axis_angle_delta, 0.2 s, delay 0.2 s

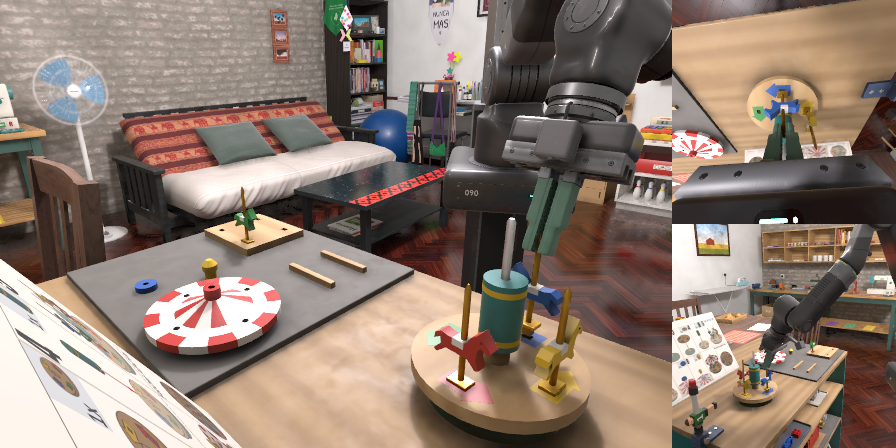R 643 -1 150, 34 -20 -92, 50 87 0, 5. Base. Camera 1096 -72 325, -89 -29 -34, -30 95 -3

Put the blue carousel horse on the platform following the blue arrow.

position: 0.0 0.0 -0.9; gripper: 0.0
base: 0.0 0.0 0.0
